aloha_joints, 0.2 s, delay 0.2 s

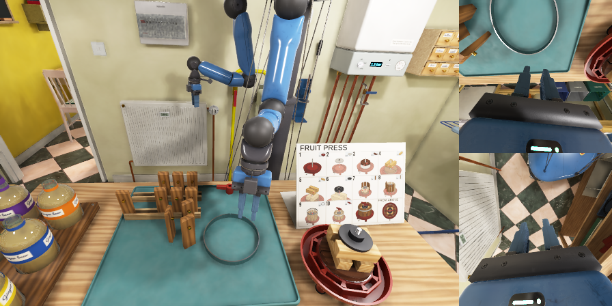R joints 14 -22 133 0 -111 -14, 285 -267 183, 0 0 -100, 0 100 0, 30. L joints 49 11 96 -2 -91 4, 395 584 175, 16 23 -96, -80 60 1, 24. Torso joints 813. Base. Camera 625 925 617, -37 -76 -53, -91 41 5
[0.850, 0.200, 1.676, -0.030, -1.593, 0.077, 0.26, 0.246, -0.376, 2.318, -0.001, -1.943, -0.246, 0.32, 0.813, 0.000, 0.000, 0.000]

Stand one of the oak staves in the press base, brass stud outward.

[0.669, 0.410, 1.382, 0.018, -1.705, -0.225, 0.26, 0.248, -0.375, 2.317, 0.000, -1.943, -0.247, 0.32, 0.813, 0.000, 0.000, 0.000]
